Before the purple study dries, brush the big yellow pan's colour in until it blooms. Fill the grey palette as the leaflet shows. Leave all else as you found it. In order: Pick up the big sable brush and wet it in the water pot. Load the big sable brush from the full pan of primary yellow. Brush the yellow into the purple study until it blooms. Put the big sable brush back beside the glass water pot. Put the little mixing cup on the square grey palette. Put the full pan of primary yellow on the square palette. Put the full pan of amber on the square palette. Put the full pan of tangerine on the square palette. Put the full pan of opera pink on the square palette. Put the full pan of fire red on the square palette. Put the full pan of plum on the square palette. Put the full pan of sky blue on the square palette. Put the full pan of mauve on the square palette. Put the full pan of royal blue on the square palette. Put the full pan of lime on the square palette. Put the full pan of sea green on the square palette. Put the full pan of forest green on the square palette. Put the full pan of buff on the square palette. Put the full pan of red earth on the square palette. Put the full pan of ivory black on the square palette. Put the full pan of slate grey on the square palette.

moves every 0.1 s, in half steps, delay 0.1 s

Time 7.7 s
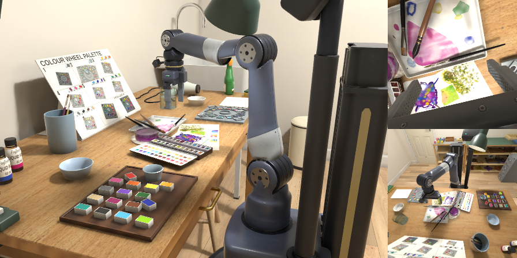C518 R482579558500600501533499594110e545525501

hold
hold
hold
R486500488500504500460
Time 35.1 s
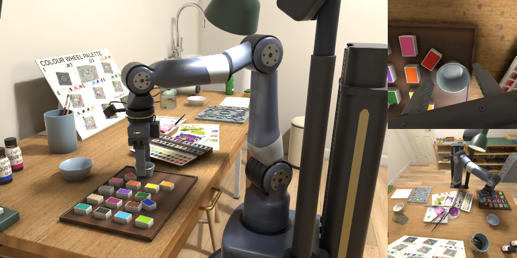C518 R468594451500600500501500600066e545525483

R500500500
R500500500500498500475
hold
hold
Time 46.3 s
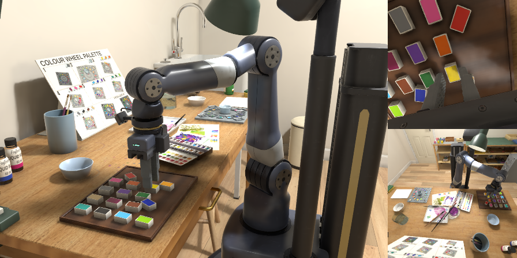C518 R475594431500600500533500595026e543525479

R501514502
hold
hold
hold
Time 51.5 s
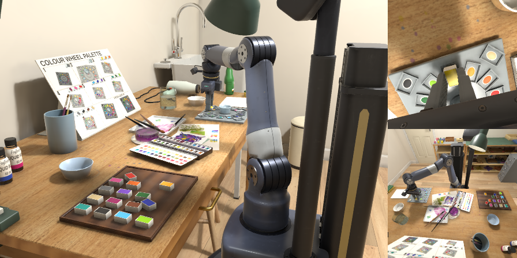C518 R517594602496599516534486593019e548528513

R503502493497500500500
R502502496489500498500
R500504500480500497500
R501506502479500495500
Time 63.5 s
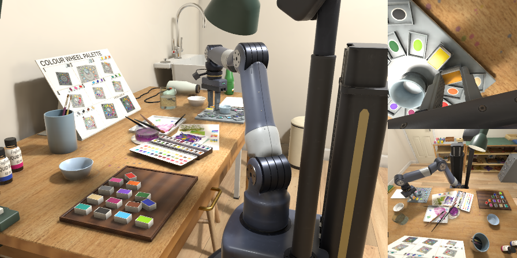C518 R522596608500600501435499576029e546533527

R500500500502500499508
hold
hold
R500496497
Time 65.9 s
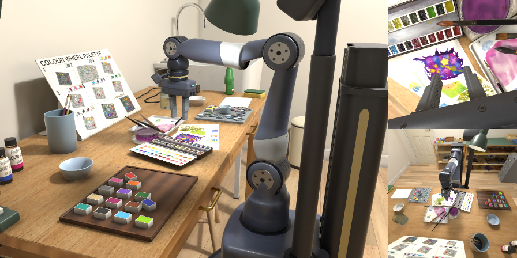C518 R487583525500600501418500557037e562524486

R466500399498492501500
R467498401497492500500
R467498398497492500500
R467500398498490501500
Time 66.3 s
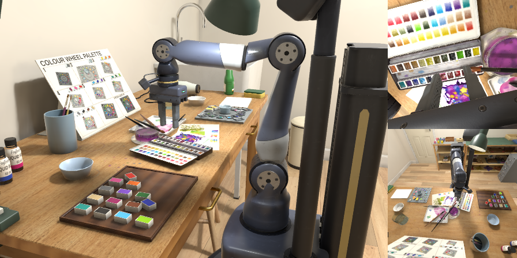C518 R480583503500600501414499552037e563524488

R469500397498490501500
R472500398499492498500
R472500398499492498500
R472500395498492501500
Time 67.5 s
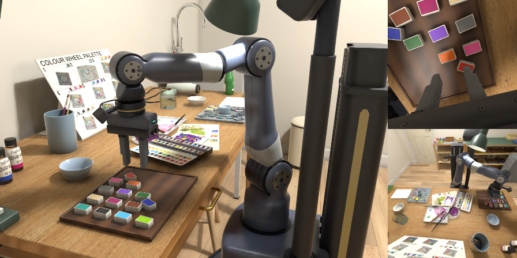C518 R464587438500600501406500535037e538526478

R498518490
hold
hold
hold
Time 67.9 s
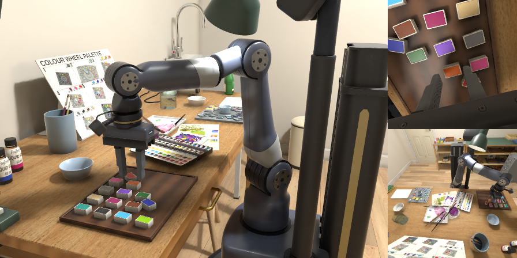C518 R463591434500600500405500532037e536527476

hold
R501512502
R502526503500498500500
R502528503
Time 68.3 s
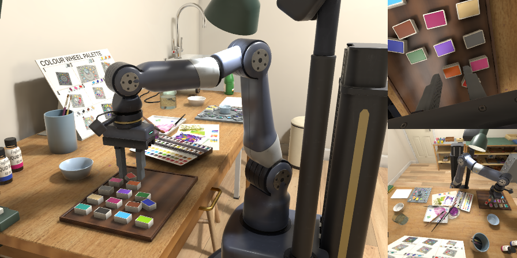C518 R463592434500600500405500532037e536527476

R501522502
R501512502
hold
hold
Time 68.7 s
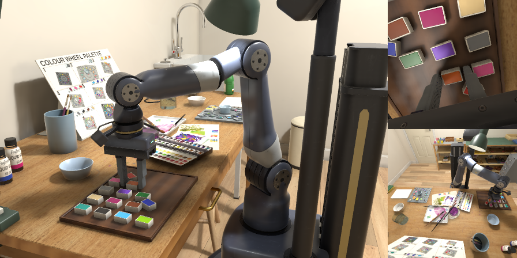C518 R463597435500600500405500531037e536527476

hold
hold
R501500502500500500483
hold
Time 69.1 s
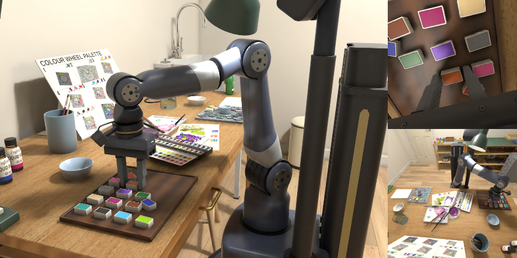C518 R463597435500600500405500531037e536527476

hold
hold
R501484502501502502500
R502458506501506502500
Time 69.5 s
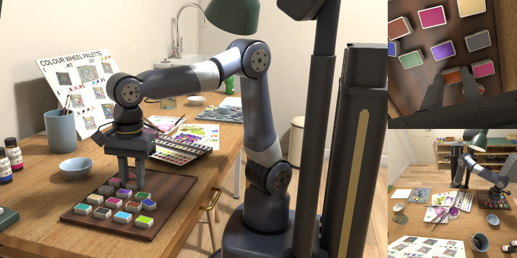C518 R463597435500600500405500531029e536527476

R506442530500512503500
R515444566500520503500
R521454593500522503500
R524472600500518503500
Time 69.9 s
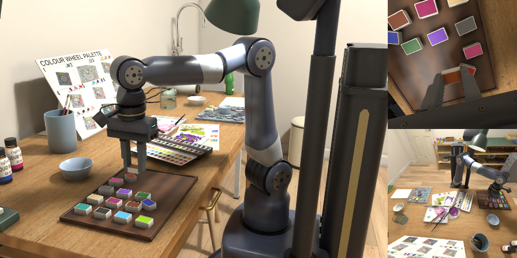C518 R464587442499600500408499540029e541526480

R526484606500514503500
R526492609501514502500
R526496609501514502500
R526500609501514502500
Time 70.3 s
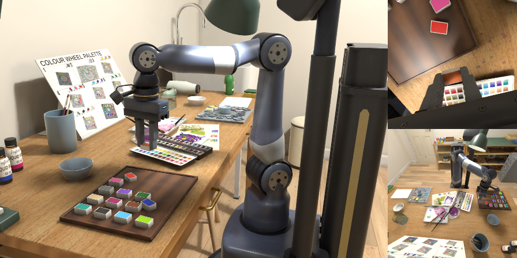C518 R469583464497600499414497551029e553524487

R526500609501516502500
R526500609501516502500
R529500607502516503500
R532500607502516503500
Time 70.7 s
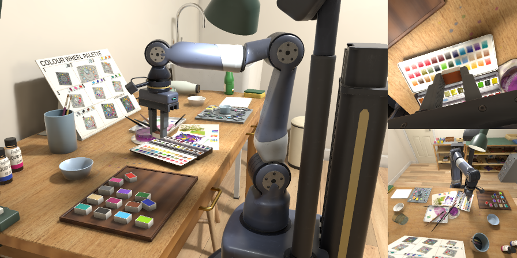C518 R475583488495600499420496560029e562524489

R533500609501516502500
R535500608501516502500
R535500605501516502500
R537500604501516502500
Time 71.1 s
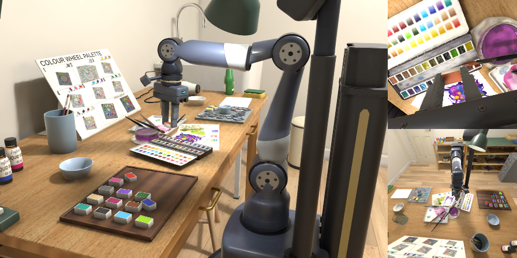C518 R481583511493600500428495570029e566524486

R539500604501516502500
R543500602501516502500
R544500604501516502500
R547500604502516503500
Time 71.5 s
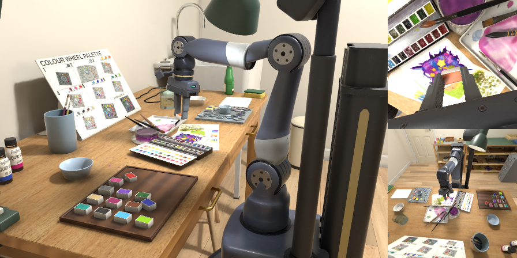C518 R490583533491600501438494578029e564524484

R547502601502516503500
R550502602501516502500
R550500599501516502500
R552500601501518502500
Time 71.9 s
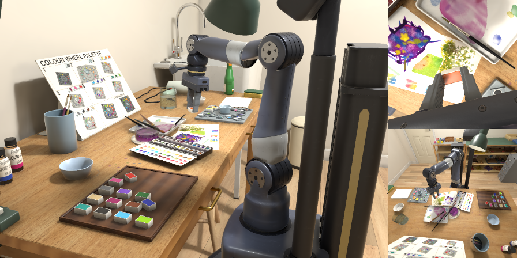C518 R500583555489599502447493585029e558524487

R552500601503518500500
R552502601501516502500
R552502601501514502500
R552502601501514502500
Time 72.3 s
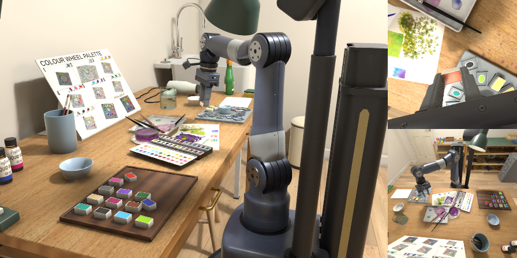C518 R511583576488599504459492591029e553524498

R553506602501514502500
R550510599501512502500
R549518593501514502500
R543526582501518502500
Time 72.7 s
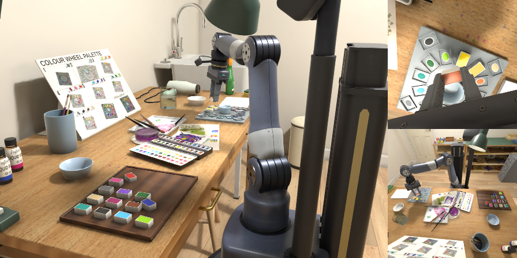C518 R522584598487599505468491594029e551527514

R532532563501518502500
R518536539501516502500
R506526515501510502500
R502512503
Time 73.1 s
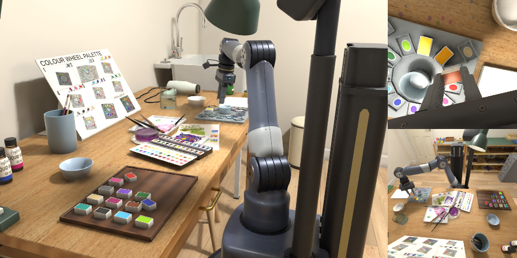C518 R529590612486599506481491598029e551531525

hold
hold
hold
hold
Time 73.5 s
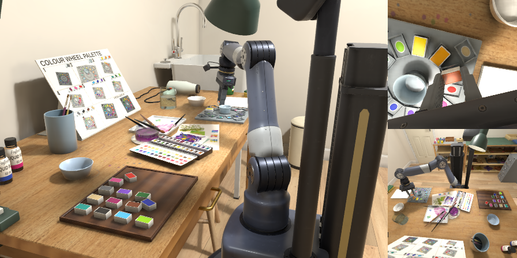C518 R530592612486599507482491598029e551532525

hold
hold
hold
R499506498
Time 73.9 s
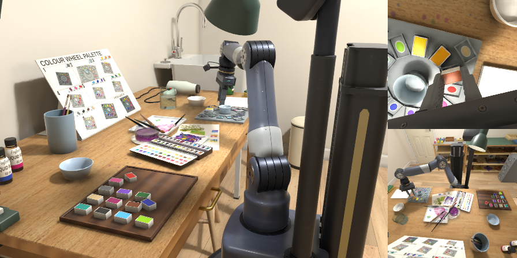C518 R530592612486599507482491598029e551532525

R499512498500502500500
R500514500
R502510499
R505506497
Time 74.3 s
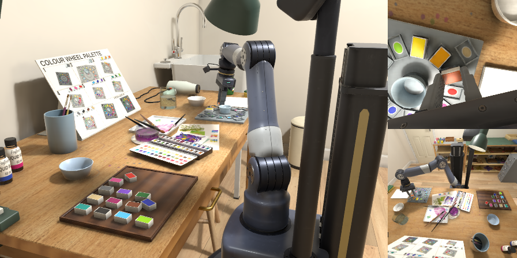C518 R530594612486599507483491598029e551532525

R507502495500500497500
R505502497496500488500
R499502498492500481500
R498506501492500481500
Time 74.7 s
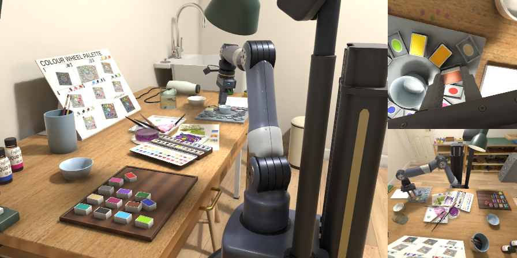C518 R531595612489599506483492598029e551532525

R498506501494500487500
R500504500497500492500
hold
hold
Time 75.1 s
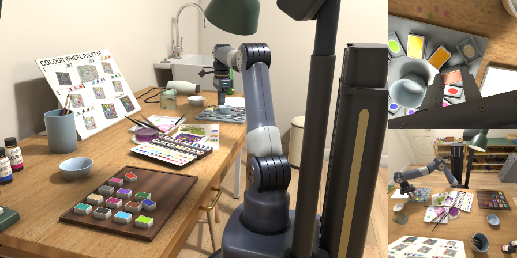C518 R530596612500600501482499598029e548534529

hold
hold
R499500498500500500510
R499500498500500500508
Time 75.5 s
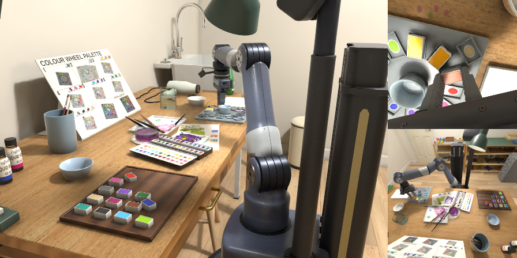C518 R530596612500600502482498598029e548534529

hold
hold
R500484497500498500500
R497460492500492500500
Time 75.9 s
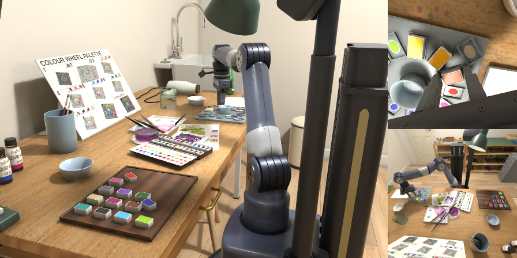C518 R530596612500600501482499598037e548534529

R486446473500486500500
R470446440500480500500
R457458415500480500500
R452474404500482500500
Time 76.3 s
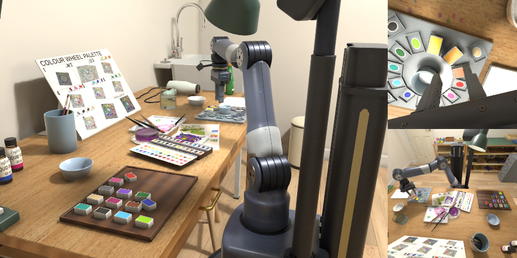C518 R527587606500600501473499596037e548531523

R452486404498484501500
R451492403498486501500
R450496401500486500500
R450498401500486500500
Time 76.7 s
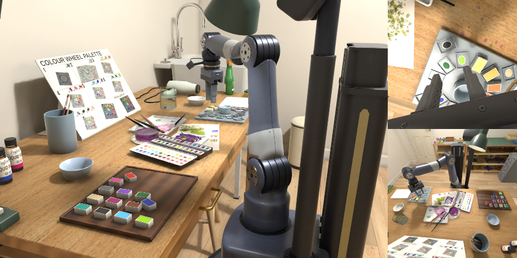C518 R516583585500600501461499592037e550526506

R451500403497484500500
R451500403497484500500
R451500403498484501500
R450500401498484501500
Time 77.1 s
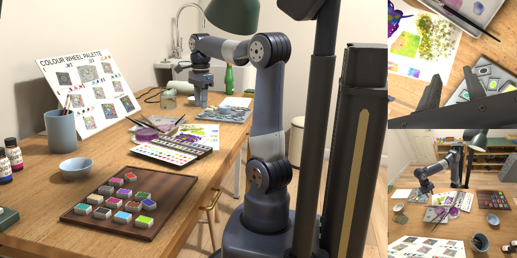C518 R506583563500600501451499587037e554524493

R450500401498484501500
R451498403498484501500
R451498403500484500500
R454500403499484498500
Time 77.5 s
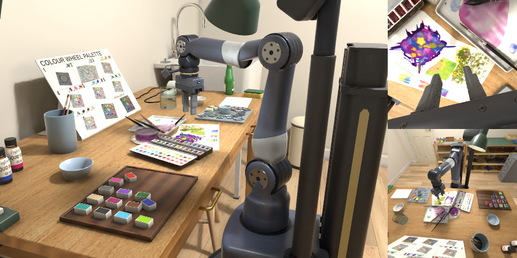C518 R495583541500600501440499580037e560524486

R452500401497484500500
R452500401498484501500
R455500402498484501500
R454498400498482501500
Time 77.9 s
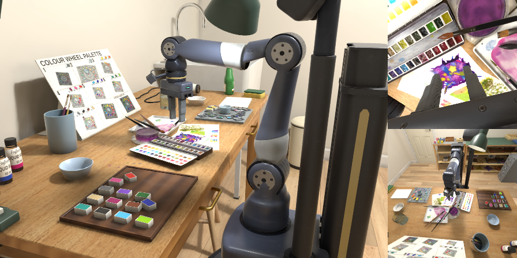C518 R485583520500600501431499572037e563524486

R454498400498484501500
R454500400497484500500
R454500400497484500500
R454500400498484501500
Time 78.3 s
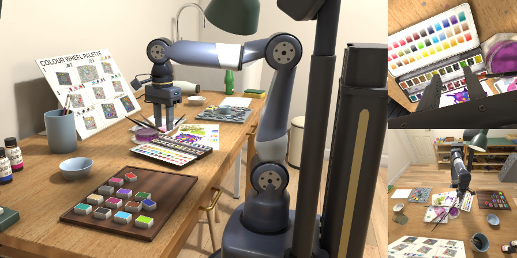C518 R476583498500600501422499563037e560524488

R456500399498484501500
R457500398498484501500
R456500399497484500500
R456500399497486500500
